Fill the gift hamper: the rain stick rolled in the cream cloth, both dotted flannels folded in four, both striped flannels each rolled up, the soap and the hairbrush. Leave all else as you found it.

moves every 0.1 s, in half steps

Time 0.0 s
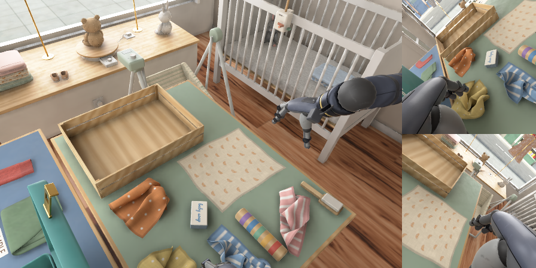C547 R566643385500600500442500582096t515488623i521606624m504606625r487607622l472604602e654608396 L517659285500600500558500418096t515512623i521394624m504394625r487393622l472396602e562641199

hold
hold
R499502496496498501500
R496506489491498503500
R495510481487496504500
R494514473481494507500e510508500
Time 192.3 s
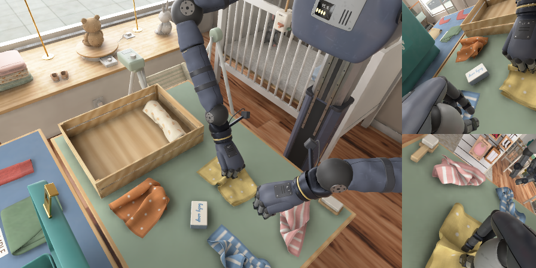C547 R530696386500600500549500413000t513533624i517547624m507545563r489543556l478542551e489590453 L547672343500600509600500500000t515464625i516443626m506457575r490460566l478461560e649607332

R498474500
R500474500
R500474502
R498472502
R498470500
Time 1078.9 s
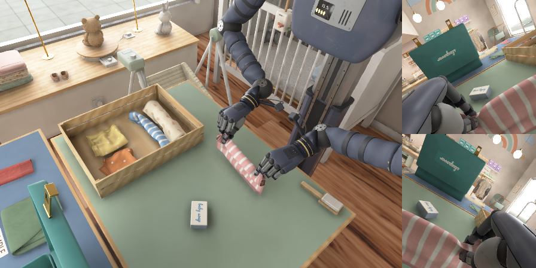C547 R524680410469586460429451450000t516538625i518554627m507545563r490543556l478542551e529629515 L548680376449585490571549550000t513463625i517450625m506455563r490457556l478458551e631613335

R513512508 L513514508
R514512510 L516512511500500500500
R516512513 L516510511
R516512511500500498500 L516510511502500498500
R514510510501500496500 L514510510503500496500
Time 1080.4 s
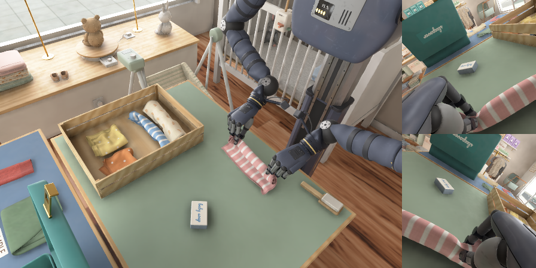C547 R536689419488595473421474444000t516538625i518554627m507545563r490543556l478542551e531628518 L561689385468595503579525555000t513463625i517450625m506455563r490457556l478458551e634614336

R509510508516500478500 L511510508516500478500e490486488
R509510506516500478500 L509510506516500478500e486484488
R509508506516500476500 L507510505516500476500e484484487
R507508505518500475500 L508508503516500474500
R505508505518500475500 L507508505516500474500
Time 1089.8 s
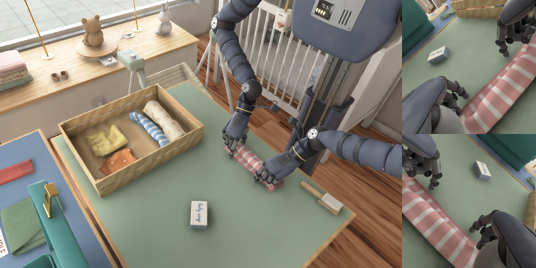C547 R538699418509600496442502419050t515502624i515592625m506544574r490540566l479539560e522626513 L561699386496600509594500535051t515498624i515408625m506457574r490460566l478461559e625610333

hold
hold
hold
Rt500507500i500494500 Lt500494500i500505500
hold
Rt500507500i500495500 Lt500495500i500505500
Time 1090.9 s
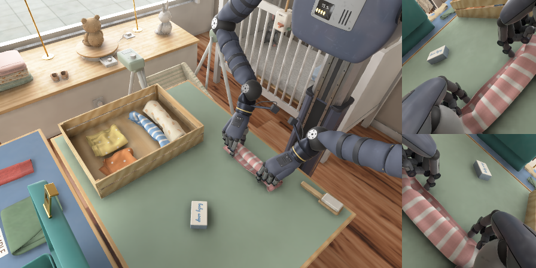C547 R538700418509600496442502419032t515515624i515579625m506544574r490540566l479539560e522626513 L561700386496600509594500535034t515487624i515420625m506457574r490460566l478461559e625610333

Rt500503500i500495500 Lt500497500i500505500
Rt500503500i500495500 Lt500497500i500505500
Rt500504500i500495500 Lt500496500i500505500
Ri500495500 Lt501496500i500505500
Rt500504500i500495500 Lt501496500i500505500
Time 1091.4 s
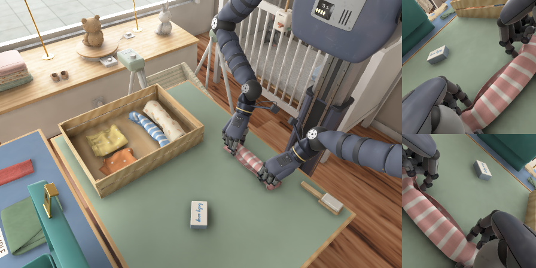C547 R538700418509600496442502419024t515519624i515572625m506544574r490540566l479539560e522626513 L561700386496600509594500535025t515482624i515428625m506457574r490460566l478461559e625610333

Ri500495500 Lt500496500i500505500
Rt500504500i500495500 Lt500496500i500505500
Ri500495500 Lt500496500i500505500
Rt500504500i500495500 Lt500496500i500505500
Rt500504500i500495500 Lt500496500i500505500
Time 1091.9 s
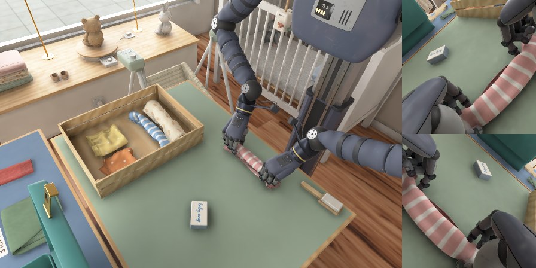C547 R538700418509600496442502419015t515524624i516565626m506544574r490540566l479539560e522626513 L561700386496600509594500535016t515477624i515435626m506457574r490460566l478461559e625610333

Rt500504500i500495500 Lt500495500i500505500
Rt500504500i500494500 Lt500495500i500506500
Rt500504500i500494500 Lt499495500i500506500
Rt500504500i501494500 Lt500495500i501506500
Rt500504500i501494500 Lt500495500i501506500
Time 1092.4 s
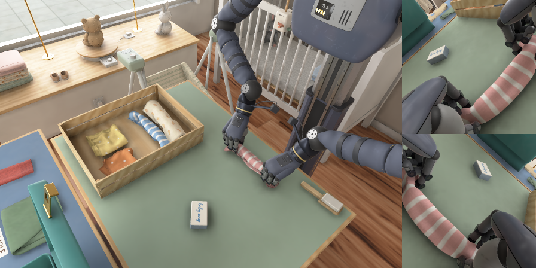C547 R538700417509600496442502419007t515529624i516558626m506544574r490540566l479539560e522626513 L561700386496600509594500535006t515471625i516442626m506457574r490460566l478461559e625610333

Rt500504500i501493499 Lt500495500i501506500
Rt500505500i501493499 Lt500494500i501507499
Rt500505500i501493498 Lt500494500i501508498
Rt500505500 Lt500493500
Rt499506499i500494498 Lt499492499i500503499
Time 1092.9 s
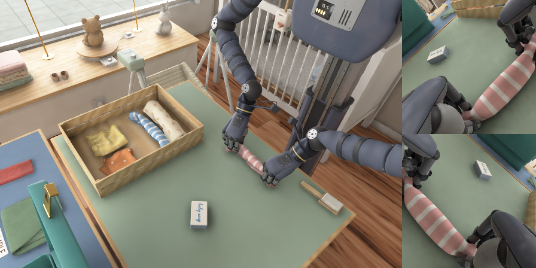C547 R538700417509600496442502419000t516533625i517553626m506544574r490540566l479539560e522626513 L561699386496600509594500535000t516467626i516447626m506457574r490460566l478461559e625610333

Rt499503499i500498499 Lt500492498i501507498
Rt500507498i501493498m500500499r500500499l500500499 Lt500487496i502512496m500500497r500499498l501499498
Rt500512496i502488496m500500497r500500497l500500497 L500502498t501483494i503516494r500500497
Rt501514496i503486495 Lm500500497r500500497l501500497
Rm500500497r500500497l501500497 Lm500500497r500500497l500500498
Rm500500497r500500497l501501498 Lm500500497r500500497l500500498
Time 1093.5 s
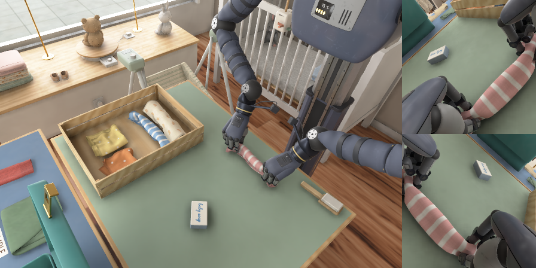C547 R538700418509600496442502419000t516535624i518553626m506544571r490540563l479539556e522626513 L561699386496600509594500535000t517465625i518447626m506456571r490460562l479461556e625610333

Rm500500497r500500497l501501498 Lm500500497r500500497l500500498
Ri500486495m500500497r500500497l500500498 Lm500500497r500500497l501499498
Rm500500497r500500497l500500498 Lm500500497l500499498
Rm500500497l500500498 Lm500500497r500499497l500499498
Rm500500497r500501497l500501498 Lm500500497l500500498
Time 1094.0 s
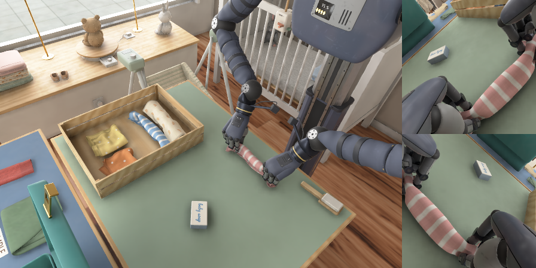C547 R538700418509600496442502419000t515535625i516552626m506544566r490540559l479540553e522626513 L562699386496600509594500535000t517465625i518447626m506456566r490460558l479459553e625610333

Rt501514496m500500497 Lm500499498l500499498
Rm500501498l500501499 Lm500499498r499499499
Rm500501498r499501499l500501499 Lm500499499
R500500500498500500500 Lr499498499
Rr500501499
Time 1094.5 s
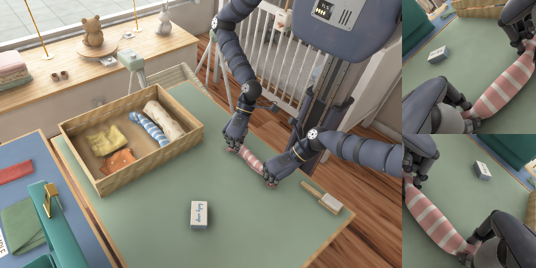C547 R538700417509599495442501419000t515535625i516552626m506545563r490542556l478542551e522626513 L562699386496600509594500535000t517465625i518447626m506455563r490458556l478458551e625610333

Rr500502499
hold
R500502500500500502500
hold
hold
R500500500
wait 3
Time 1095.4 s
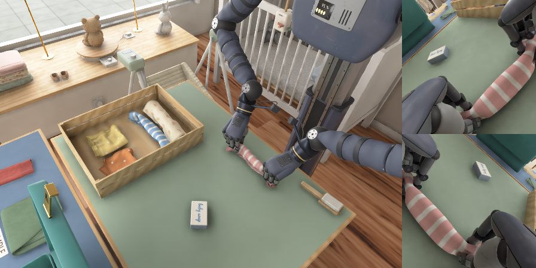C547 R538700417508600495442500419000t515535625i516552626m506545562r490543556l478542551e523626513 L562699386496600509594500535000t517465625i518447626m506455563r490457556l478458551e625610333

R500500500500500502500
L500502500498500502500
hold
R500500500498500500500
L500502500
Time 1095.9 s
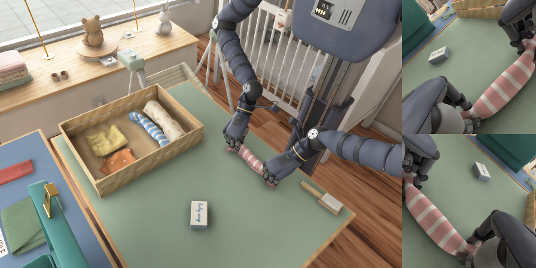C547 R538700418507600494442499419000t515535625i516552626m506545562r490543556l478542551e523627513 L562699386496600508594501535000t517465625i518447626m506455563r490457556l478458551e626610333

R500500500500500502500
R500500500500500502500
hold
hold
R500498500t502515495i503485494 L500498500t500483494i502518493
R500494500t502516495i503484494 L500494500t500482494i502519492
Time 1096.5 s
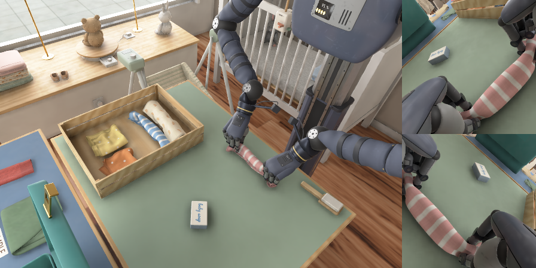C547 R538700418506600494442499419000t515535625i516552626m506545562r490543556l478542551e524627514 L562699386496600508594501535000t517465625i518447626m506455563r490457556l478458551e626610333

R500488500i503483493e490494500 L500490500
R500484500t501516495 L500484500
R500480500 L500480502
R500478500 L500478502e495488491
R498474500 L500474500
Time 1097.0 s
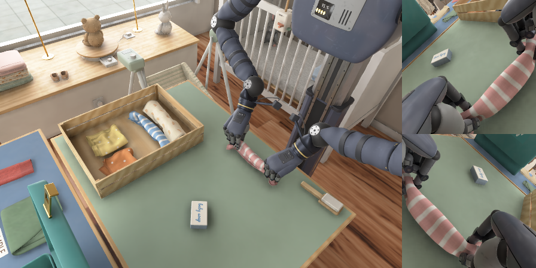C547 R538696418506600494442499419000t514535625i516552626m506545562r490543556l478542551e522625514 L562696386496600508594501535000t517464625i516447626m506455563r490457556l478458551e626608331

R498472500 L498472500
R494470497498498502500 L496470497500500502500
R492468497497498504500 L494468497497500504500
R489466494497498506500 L490466496497498506500
R487464494497498506500 L488464496497498506500e495488493
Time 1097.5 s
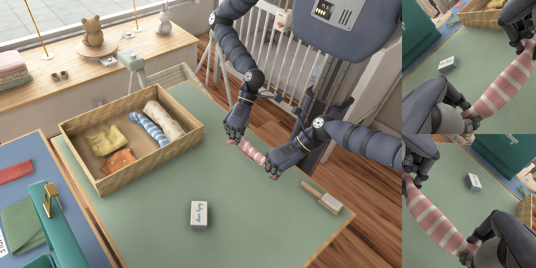C547 R536688417505600492442497418000t514535625i517553626m506545562r490543556l478542551e520623515 L561688386494600507594504535000t517464625i516447626m506455563r490457556l478458551e627606329

R485464493497498504500 L487464494495498503500
R483464491495498503500 L485464493495498503500
R479464491 L481464493497498504500
R476462488497498504500e475484494 L477462490497498504500
R470462487497496504500 L473462490497498504500
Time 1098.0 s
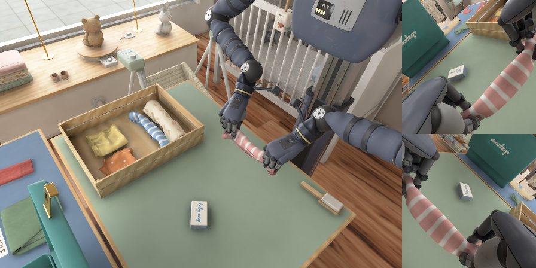C547 R531677414501599489444492418000t514536625i517553626m506545562r490543556l478542551e515620515 L556677383490599503593508537000t517464625i516447626m506455563r490457556l478458551e625602327

R466464486 L468462487
R464466486498498502500 L467466489498496502500e477482492
R466468486497498504500 L467468489
R471474489 L475474492498498502500
R479480491500498502500 L481480493
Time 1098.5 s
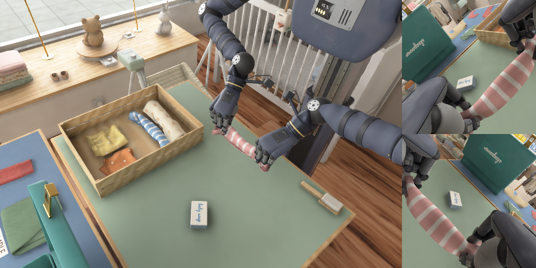C547 R522668410499599487446489417000t514536625i517553626m506545562r490543556l478542551e509616514 L547668380488599501592511539000t517464625i516447626m506455563r490457556l478458551e620598326

R491490494 L490490496500500502500
hold
R500500500
hold
hold
R490494498 L490494498500498500500
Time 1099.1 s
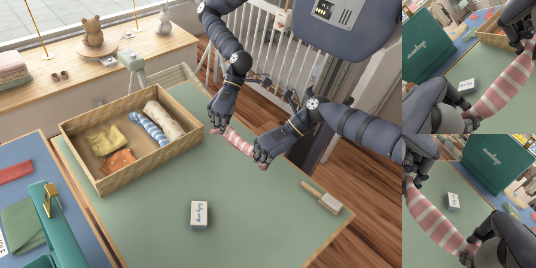C547 R521667410499599487447489416000t514536625i517553626m506545562r490543556l478542551e508615513 L546667380487599501591512539000t517464625i516447626m506455563r490457556l478458551e620597325

R478486496498498500500 L480486497
R464478494498496500500 L468478497500498500500
R455474493500496500500 L458474495500496500500
R447468489500496500500 L450468496500496500500e459484501
R443466489500496500500 L446464493500494500500e455480503
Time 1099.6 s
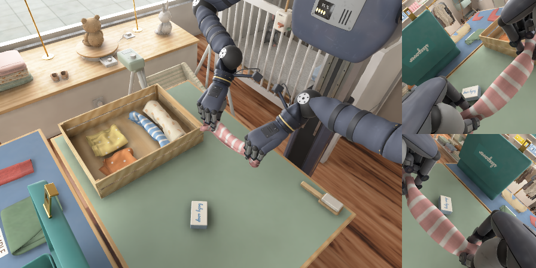C547 R511661408499599487449488415000t514536625i517553626m506545562r490543556l478542551e502610513 L537661379487599500590512541000t516464625i516447626m506455563r490457556l478458551e613595326

R439464490500496502500 L446464493498494502500e457482505
R439464490500494502500 L446464495498496502500
R441464490498494500500 L446464495500496500500
R441462488498496500500 L444462493500494500500
R441462488500496500500 L444464493500494502500
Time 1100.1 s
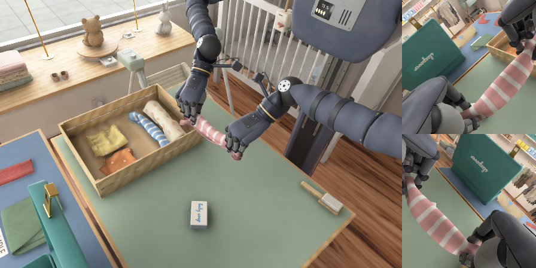C547 R495652405499599486453487413000t514536625i517553626m506545562r490543556l478542551e495601513 L523652377487599499588512546000t516464625i516447626m506455563r490457556l478458551e602590327

R439464488500494500500 L446464495500496502500e460478512
R439464488500494502500 L446464495500496500500
R441464488498496502500 L444462495500494500500
R441464490498496500500 L446462493500494502500
R441464490500494500500 L446462493498496502500
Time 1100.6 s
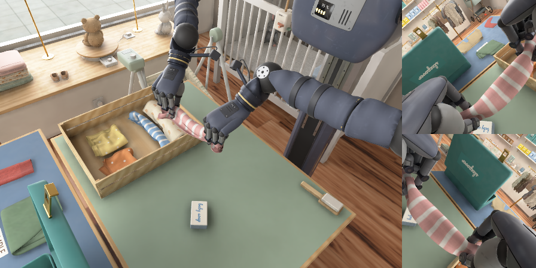C547 R479642401499599485457487411000t515536625i517553626m506545562r490543556l478542551e490593511 L508642375486599498586513550000t516464625i516447626m506455563r490457556l478458551e592585330

R441462490500494502500e482470487 L446464493498496502500
R441464488e482472487 L444464495500494502500
R439464488500496500500 L446464495500494500500e463474518
R441464488500494500500 L446464493500496500500
R441462490498494502500 L444462493500496502500
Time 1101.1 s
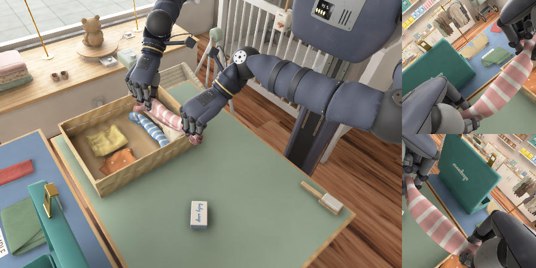C547 R463633398500599485461486409000t515536625i517553626m506545562r490543556l478542551e486586507 L493632373486599497583514553000t516464625i516447626m506455563r490457556l478458551e583580335

R441464490498496502500 L446464495500494502500
R441464488500496500500 L446462495498494502500
R441464488500494500500 L446462493498494500500
R439464488 L444464493500496500500
R441464488500496502500 L446466493500496502500
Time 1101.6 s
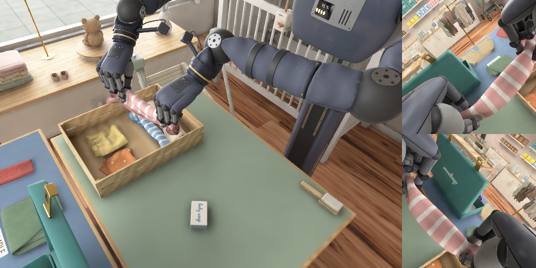C547 R447623395500599485465486407000t515536625i517553626m506545562r490543556l478542551e483583500 L479623371486599496581514557000t516464625i516447626m506455563r490457556l478458551e573575342

R447466491500496502500 L450466494500496502500e469474529
R453470492500496502500 L456468495500496502500
R463476494500496502500 L466476496498496502500
R474482496 L478484498
R487490496 L488490498500498500500
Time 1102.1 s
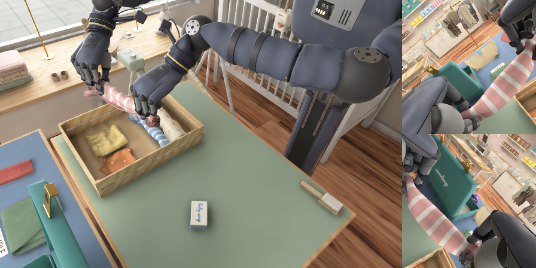C547 R436616393500599484469485406000t515536625i517553626m506545562r490543556l478542551e481581492 L468616370485599495579515560000t516464625i516447626m506455563r490457556l478458551e567570349

hold
hold
L502500500
B500500499
B500500490
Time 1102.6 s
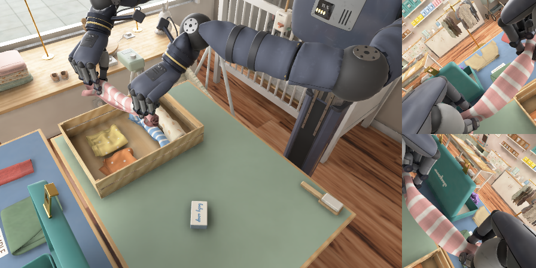C547 R435616393499599484469485406000t515536625i517553626m506545562r490543556l478542551e481581492 L467615370485599495578515560000t516464625i516447626m506455563r490457556l478458551e566570350

B500500473
R499500504 L499500504 B500500455
R496500510 L496498510 B500500442
B500500437
R499500506498500500500 B500500440
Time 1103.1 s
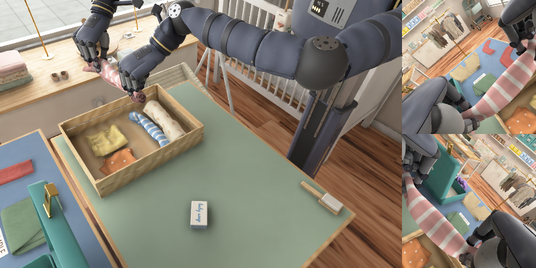C547 R427616423497599485454485413000t515536625i517553626m506545562r490543556l478542551e489581512 L456615395485599497587515547000t516464625i516447626m506455563r490457556l478458551e550570358

B500500450
B500500466
R504498490 L504500490 B500500484
R504498490 L504500490
hold
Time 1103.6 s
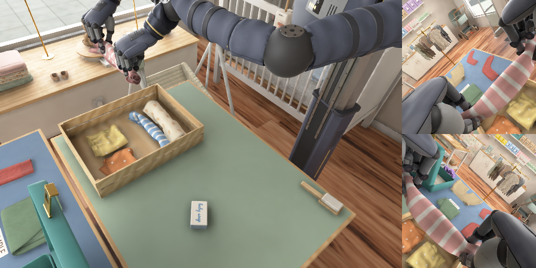C547 R426616442495599484445484418000t514536625i517553626m506545562r490543556l478542551e496581525 L451615412484599499592515537000t516464625i516447626m506455563r490457556l478458551e540570365

hold
hold
hold
hold
hold
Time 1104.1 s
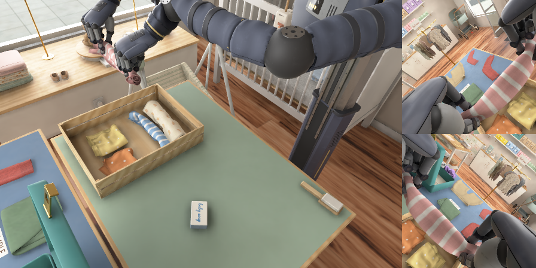C547 R426616442495599485445485418000t514536625i517553626m506545562r490543556l478542551e496581525 L451615411484599499592515537000t516464625i516447626m506455563r490457556l478458551e541570365

hold
R500502498 L500502498
R500508500e500508500 L500508500e500508500
R502518502e500520500 L500518500e500518500
R500528502e500530500 L500528500e500530500
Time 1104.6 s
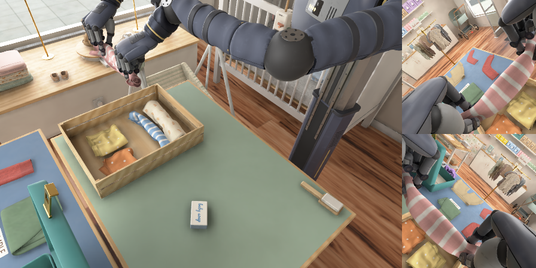C547 R426617442495599485445485418000t514536625i517553626m506545562r490543556l478542551e496583525 L451617411484599499592515537000t516464625i516447626m506455563r490457556l478458551e541572365

R500538500e500536500 L500538500e500538500
R500548498e500542500 L500548500e500544500
R500552498e500548500 L500552500e500548500
R500548500e500548500 L502548500e500548500
R500546500e500546500 L502546500e500548500
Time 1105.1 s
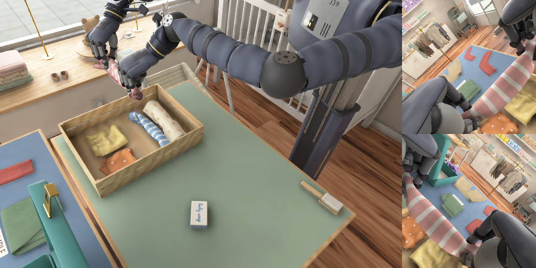C547 R426629442495599485445485418000t514536625i517553626m506545562r490543556l478542551e496594525 L451628411484599499592515537000t516464625i516447626m506455563r490457556l478458551e541583365

R502544500e500544500 L500544500e500546500
R502542500e500544500 L500544500e500544500
R500542500e500544500 L502544500e500542500
R500544500e500544500 L502544500e500544500
R500542500e500544500 L500540500e500542500
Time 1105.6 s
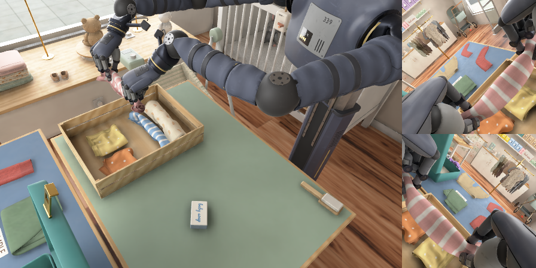C547 R426641442495599485445485418000t514536625i517553626m506545562r490543556l478542551e496606525 L451640411484599499592515537000t516464625i516447626m506455563r490457556l478458551e541595365

R500542500e500544500 L500542500e500544500
R500542500e500544500 L500542500e500544500
R502544500e500544500 L500544498e500544500
R502542500e500542500 L500542498e500542500
R500538500e500540500 L502540500e500540500
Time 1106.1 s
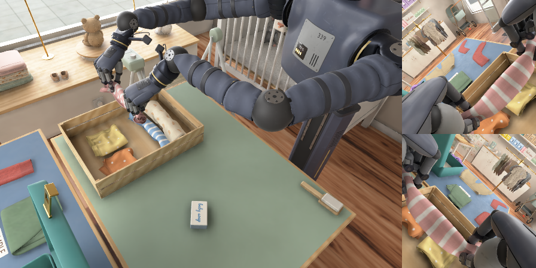C547 R426652442495599485445485418000t514536625i517553626m506545562r490543556l478542551e497618525 L451652411484599499592515537000t516464625i516447626m506455563r490457556l478458551e541607365

R500540500e500540500 L502542500e500542500
R500540500e500540500 L500540500e500540500
R500542500e500540500 L500540500e500540500
R500538500e500540500 L500538500e500538500
R500536500e500540500 L502538500e500540500
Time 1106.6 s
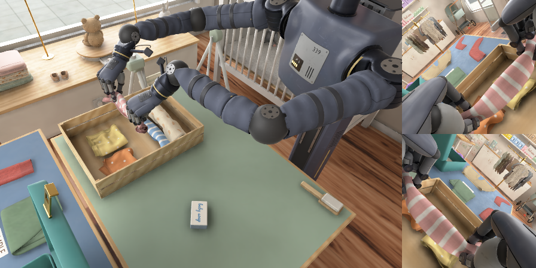C547 R426664442495599485445485418000t514536625i517553626m506545562r490543556l478542551e496628525 L451664411484599499592515537000t516464625i516447626m506455563r490457556l478458551e541618365

R502536498e500540500 L500536500e500540500
R502534498e500538500 L500534500e500538500
R500526500e498532500 L500526500e500530498
R500514502e498520500 L502514500e500518498
Re500506502
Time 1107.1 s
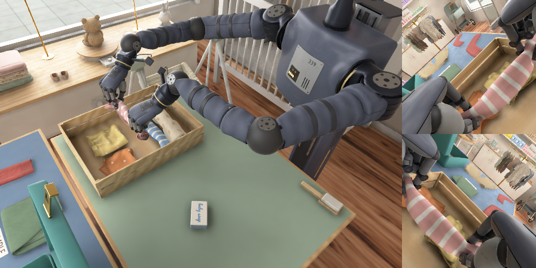C547 R426672442495599485445485418000t514536625i517553626m506545562r490543556l478542551e496637525 L451672411485599499592515537000t516464625i516447626m506455563r490457556l478458551e541626365

hold
hold
hold
hold
R500508498 L500508500
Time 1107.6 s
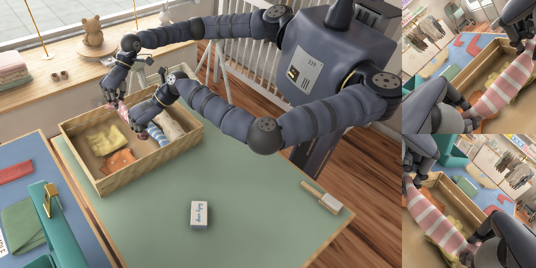C547 R426672442495599485445485418000t514536625i517553626m506545562r490543556l478542551e496637525 L451672411484599499592515537000t516464625i516447626m506455563r490457556l478458551e541626365

R500516498 L500516500
R500526500500498500500 L500524500
R500532500 L500532500500498498500
R500534498502498498500 L500536500502498498500
R500536498503498496500 L500536500502498498500
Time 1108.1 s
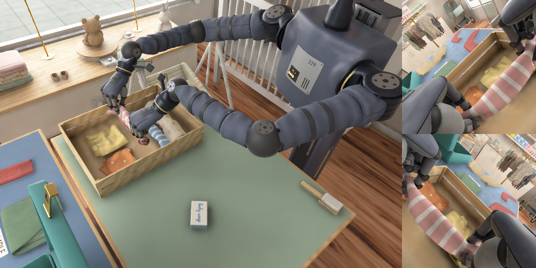C547 R426679442496599486446486417000t514536625i517553626m506545562r490543556l478542551e497640524 L451679411485599500591514538000t516464625i516447626m506455563r490457556l478458551e541630366

R500536498503500496500 L500536498502498498500
R500532498503500496500 L500534500503500496500
R498528500503500496500 L502530500503500496500
R500528500505500495500 L502528500503500494500
R502526500505500493500 L502526500505500493500e499502504
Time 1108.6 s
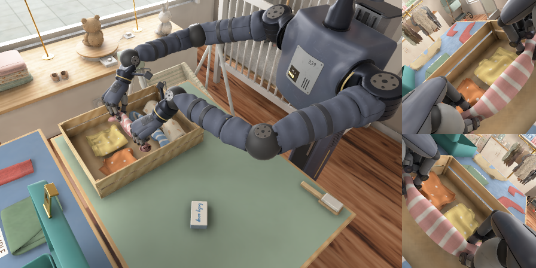C547 R426688442501599489445491417000t514536625i517553626m506545562r490543556l478542551e497642521 L451688411489599502592509539000t516464625i516447626m506455563r490457556l478458551e541635368

R502524500507500493500 L502524500507500493500e499504504
R502520502508500491500 L502520500508500491500
R504518503508500491500 L502518502510500489500
R504516503510500489500 L504516503510500489500
R504514503512500488500 L506514503510500487500
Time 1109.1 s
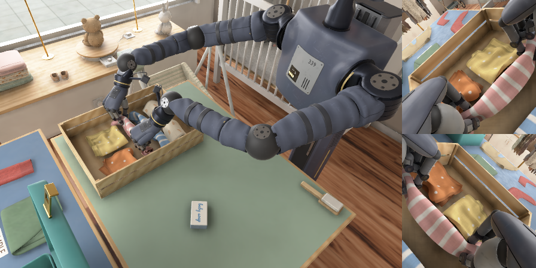C547 R427693442508600495445501416000t514536625i517553626m506545562r490543556l478542551e495642516 L452692412497600509592499539000t516464625i516447626m506455563r490457556l478458551e541636369

R504512501512500486500 L506512503510500486500
R506512503513500484500 L504510503513500484500
R506510503513500484500 L504510503513500484500
R503508505512500486500 L504510503512500486500
R502506502512500486500 L506508503512500486500
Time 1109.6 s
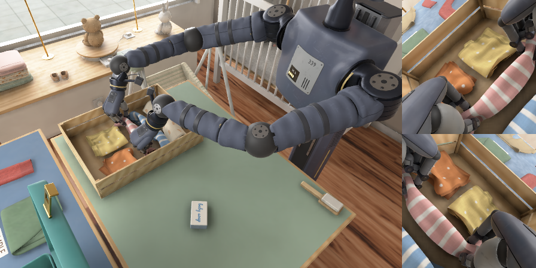C547 R428696444522597507446518418000t514535625i517552626m506545562r490543556l478542551e493640508 L454695413511597520591482538000t516464625i516447626m506455563r490457556l478458551e541637372

R504506501512498486500 L504506501512500486500e492490511
R502508500512498486500 L502506500510500486500
R500506500512500486500 L500504500510500486500
R498504500512500486500 L500504500512500486500
R498502498512500486500 L496502497512500486500
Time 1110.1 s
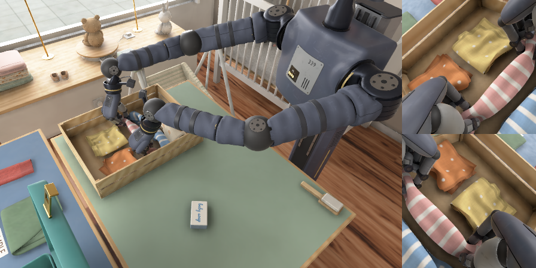C547 R429697444535592517450534420000t514535625i517552626m506545562r490543556l478542551e491637495 L454697414523592531587466535000t516464625i516447626m506455563r490457556l478458551e539636376

R495502495510500487500 L496502497510500487500
R497502495510500489500 L496502497508500489500
R500500498507500493500e508468412 L497502495508500491500
Re509476435 L498500498505500493500
R502500502
